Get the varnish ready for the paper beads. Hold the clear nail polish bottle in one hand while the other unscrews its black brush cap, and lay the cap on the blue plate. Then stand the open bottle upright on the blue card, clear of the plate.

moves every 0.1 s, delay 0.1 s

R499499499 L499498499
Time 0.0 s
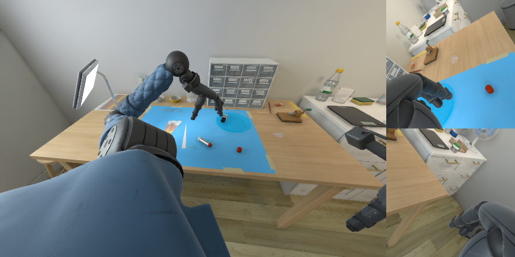C539 R585568273500600500595500532096t517487622i529606624m506607625r482607621e591519192 L515572363500600500405500468096t517513622i529394623m506393625r482393621e431571347

Lm500502500
Lm500519499r501511502
Lm500544486r504542495
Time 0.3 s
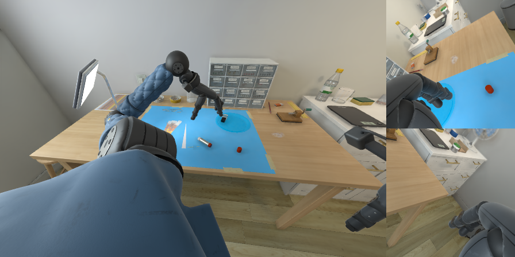C539 R585568273500600500595500532096t517487622i529606624m506607625r482607621e591519192 L515572363500600500405500468096t517513622i529394623m506394625r482393621e431571347

Li500501500m500556464r505564468
Lm500544457r504554450
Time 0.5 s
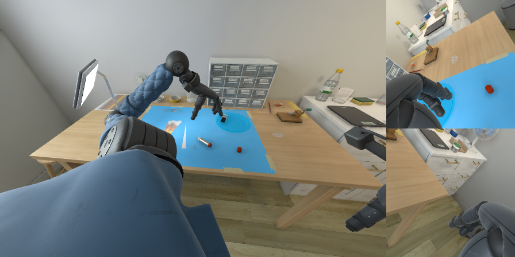C539 R585568273500600500595500532096t517487622i529606624m506607625r482607621e591519192 L515572363500600500405500468087t517513622i529394624m506424619r484419621e431571347

Lm500521467r501527455
hold
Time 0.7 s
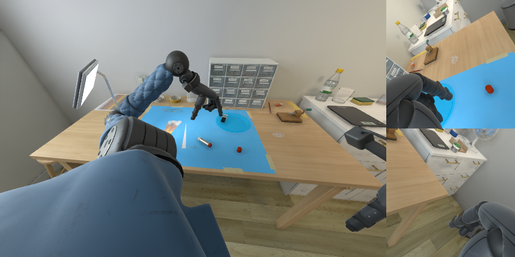C539 R585568273500600500595500532096t517487622i529606624m506607625r482607621e591519192 L515572363500600500405500468072t517513622i529395624m506454587r487459585e431571347

Lm500502493r500501492
Lm500500495r500500495
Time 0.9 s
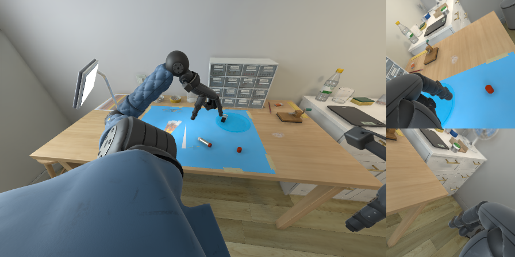C539 R585568273500600500595500532096t517487622i529606624m506607625r482607621e591519192 L515572363500600500405500468071t517513622i529395624m506456579r487460572e431571347

Lr500499496
Rr501490501 Lr500499497
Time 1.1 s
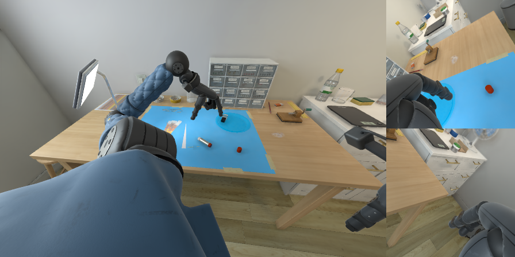C539 R585568273500600500595500532096t517487622i529606624m506607625r482607621e591519192 L515572363500600500405500468071t517513622i529395624m506456576r487461569e431571347

Rr504458495
Rr505436468
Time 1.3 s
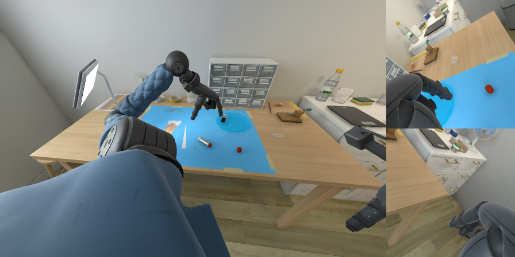C539 R585568273500600500595500532096t517487622i529606624m506607625r483601622e591519192 L515572363500600500405500468071t517513622i529395624m506456575r487460567e431571347

Rr504446448
Rr501473452
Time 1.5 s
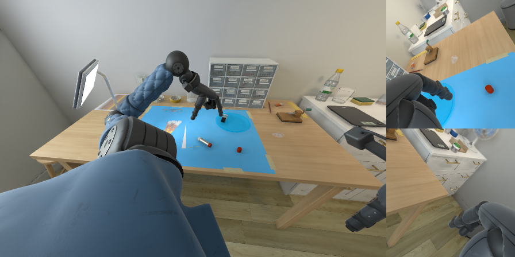C539 R585568273500600500595500532096t517487622i529606624m506607625r487553606e591519192 L515572363500600500405500468071t517513622i529395624m506456575r487460567e431571347

hold
hold
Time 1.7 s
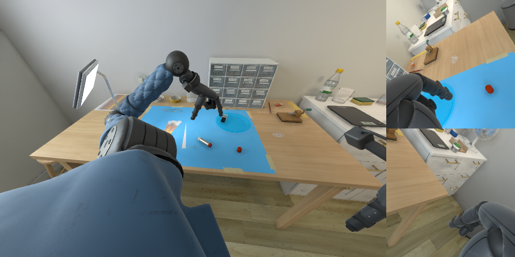C539 R585568273500600500595500532096t517487622i529606624m506607625r487540572e591519192 L515572363500600500405500468071t517513622i529395624m506456575r487460567e431571347

Rr500501497 L500499500i500501501
L504502506501502500500t500494502i499511502
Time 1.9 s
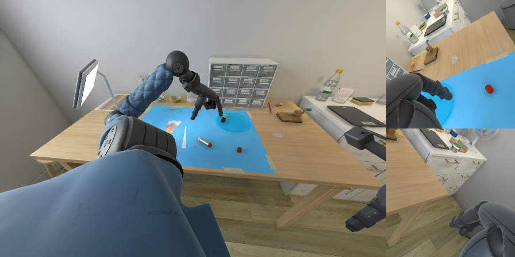C539 R585568273500600500595500532096t517487622i529606624m506607625r487540568e591519192 L515572363500600500405500468071t517513622i529395624m506456575r487460567e431571347

L509506513502504500500t500489502i498517502
L513510521502506499500t500488502i499514501
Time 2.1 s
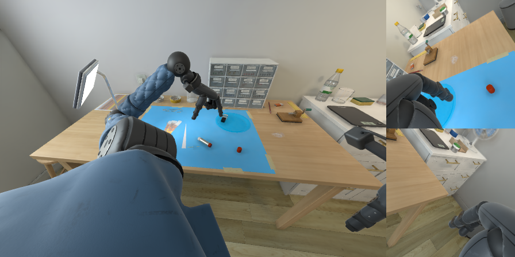C539 R585568273500600500595500532096t517487622i529606624m506607625r487541567e591519192 L516573365500600501405500470066t517511623i528401625m506456575r487460567e432570347

L517512527503509499500t500488500i499510499
L520515533504510499500t500490499i499509499
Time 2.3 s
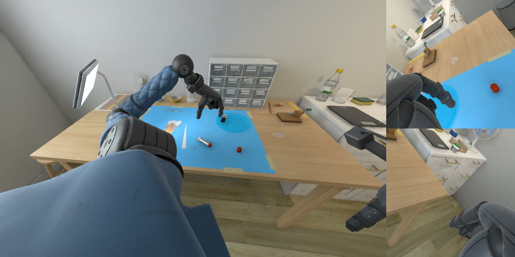C539 R585568273500600500595500532096t517487622i529606624m506607625r487541567e591519192 L520576371500600502403501475052t517502624i527411626m506456575r487460567e433570348

L523516537504511499500t500491500i499510500
L524517538504511499500t500489500i500505500
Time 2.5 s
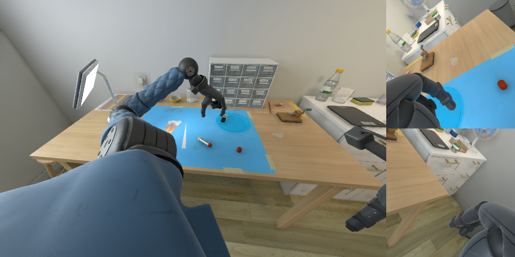C539 R585568273500600500595500532096t517487622i529606624m506607625r487541567e591519192 L524580379501600505401502483043t517496624i527416625m506456575r487460567e435568351

L524517538504511499500t500495500i500504500
L524517538504511499500
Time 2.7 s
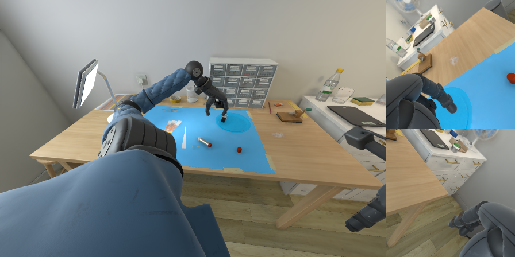C539 R585568273500600500595500532096t517487622i529606624m506607625r487541567e591519192 L530584387502600507400502492035t517490624i527420625m506456575r487460567e439564354

L524517538504512499500t500498500
L524517538504512498500
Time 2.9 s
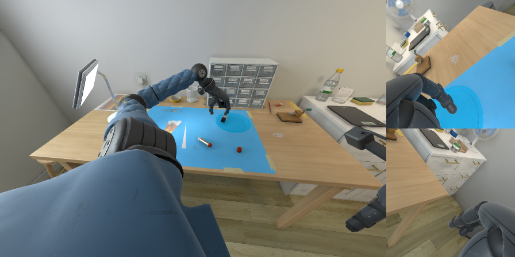C539 R585568273500600500595500532096t517487622i529606624m506607625r487541567e591519192 L535588396502600509400502501034t517489624i526421625m506456575r487460567e443560358

L523517537504511498500
L520517534504509499500i500503500
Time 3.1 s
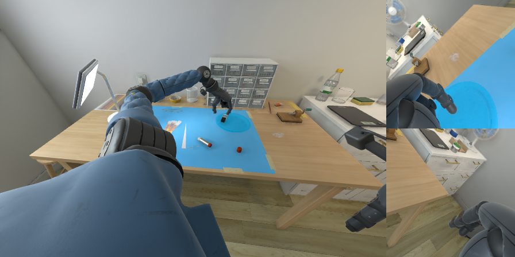C539 R585568273500600500595500532096t517487622i529606624m506607625r487541567e591519192 L541593405504599511401503510032t517488624i526422625m506456575r487460567e450553361

L518515530504507499500t500492499i499510499m500500498r500500498
L515514525503505499500t500499500i500502500m500501500r500500499
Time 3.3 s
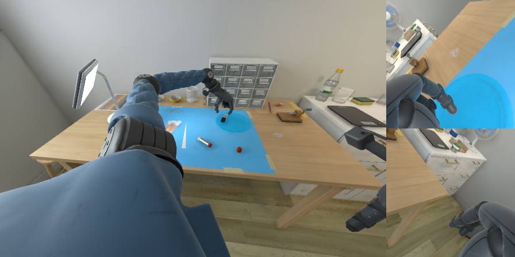C539 R585568273500600500595500532096t517487622i529606624m506607625r487541567e591519192 L545597412505599513401503517031t517487624i526423625m506456575r487460567e458544365

L512513519502504499500i500497500r500500501
L509511513502503499500t500502500m500500501r500500501
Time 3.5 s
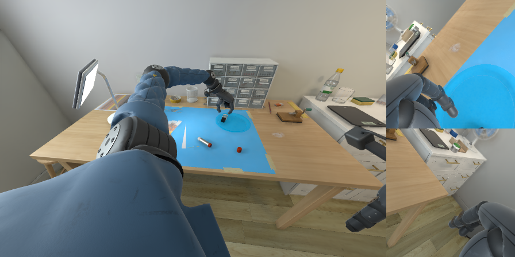C539 R585568273500600500595500532096t517487622i529606624m506607625r487541567e591519192 L548601418506599514402503520025t517484623i526427625m506456574r487460566e467537366

L506507508502502499500
L503502503501501499500
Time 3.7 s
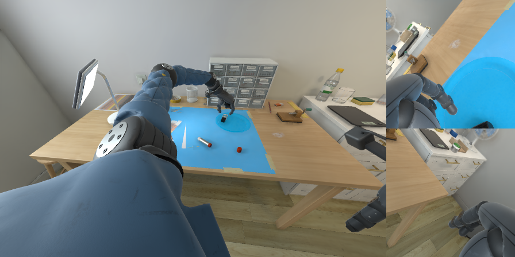C539 R585568273500600500595500532096t517487622i529606624m506607625r487541567e591519191 L550603421507599515403503522029t517485624i526423625m506457575r487460567e474536367

hold
hold
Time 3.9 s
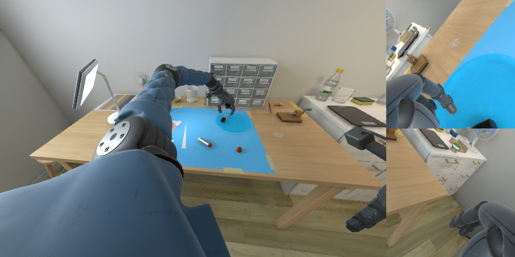C539 R585568273500600500595500532096t517487622i529606624m506607625r487541567e591519191 L550604422507598516403504523029t517485623i526422625m506456575r487460567e476537367

L499498498
hold
Lt500497500i500502500
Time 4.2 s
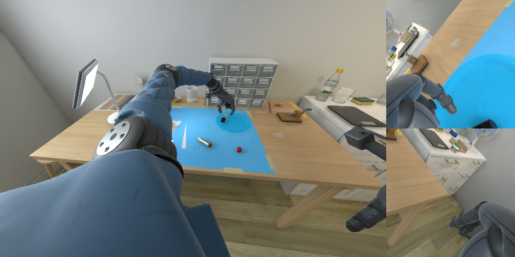C539 R585568273500600500595500532096t517487622i529606624m506607625r487541567e591519192 L550604422507598516403504523029t517485623i526422625m506456575r487460567e476537367

L499499496t500495500i500504500
L498501495t501484498i499515498m500500498r500500498
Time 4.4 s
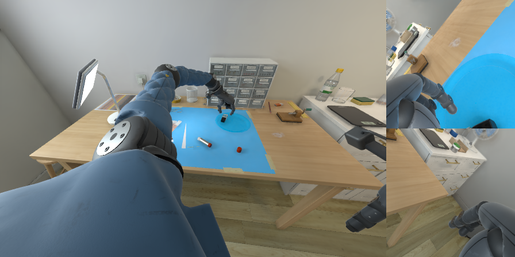C539 R585568273500600500595500532096t517487622i529606624m506607625r487541567e591519191 L550604422507598516403504523029t517485623i526422625m506456575r487460567e477537367

L497502495t500498500i500502500m500500501r500500499
L498502495t500487498i499512498m500500498r500500498
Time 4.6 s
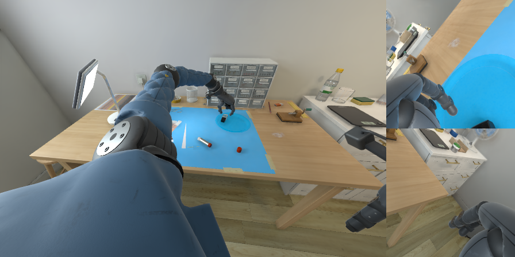C539 R585568273500600500595500532096t517487622i529606624m506607625r487541567e591519192 L550605421507598516403504523022t517480623i526427625m506456574r487460567e476537367

L498502494t499507501i500494501m500500501r500500501
L498503494
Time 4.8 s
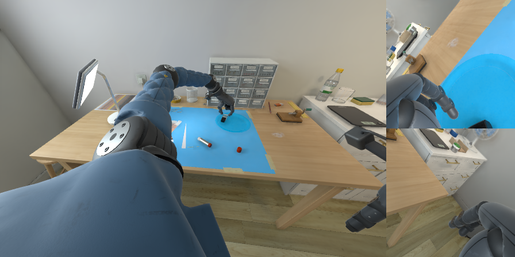C539 R585568273500600500595500532096t517487622i529606624m506607625r487541567e591519192 L550606420507598516403504523016t517476623i526430624m506456574r487460566e475537367

L498502495
L498502495
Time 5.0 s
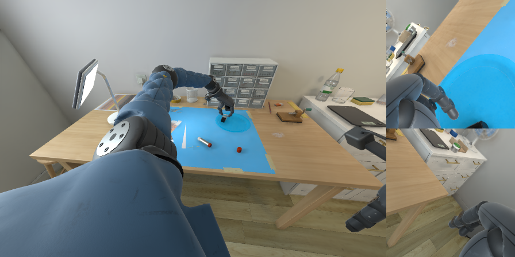C539 R585568273500600500595500532096t517487622i529606624m506607625r487541567e591519192 L550607419507598516403504523019t517478623i526429625m506456574r487460566e474537367

L498502495
L498502495
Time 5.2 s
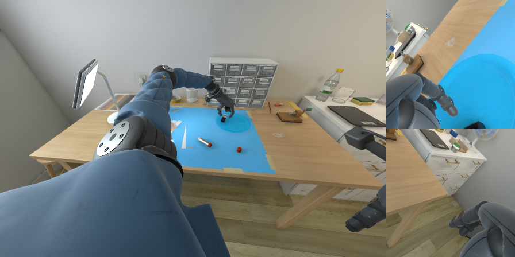C539 R585568273500600500595500532096t517487622i529606624m506607625r487541567e591519192 L550608419507598516403504523024t517481624i526426625m506456575r487460566e474538367

L498502494
L498502494
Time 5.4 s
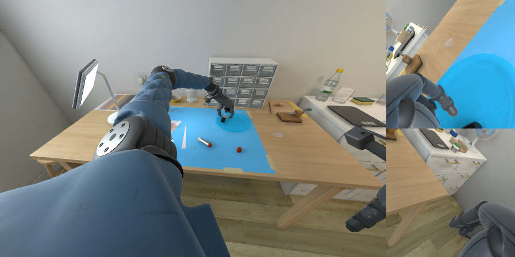C539 R585568273500600500595500532096t517487622i529606624m506607625r487541567e591519192 L550609418507598516403504523024t517482624i526426625m506456575r487460567e473538367

L498502495
L498503496
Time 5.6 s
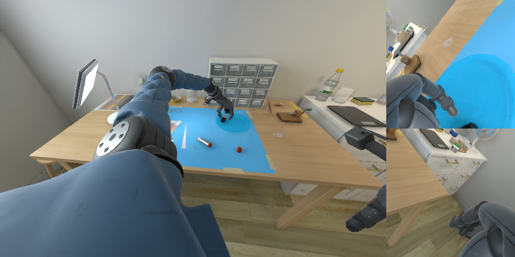C539 R585568273500600500595500532096t517487622i529606624m506607625r487541567e591519192 L549610417507598516403504523024t517482624i526426625m506456575r487460567e472538367

L498503497
L499503498
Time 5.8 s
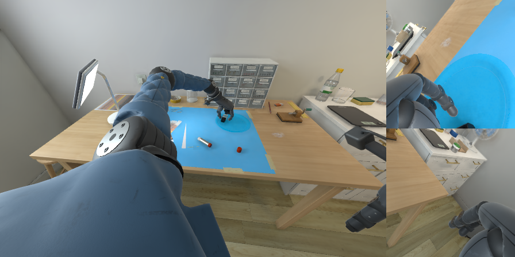C539 R585568273500600500595500532096t517487622i529606624m506607625r487541567e591519192 L549611417507598516403504523024t517482624i526426625m506456575r487460567e472539367

L499503498
L500502498
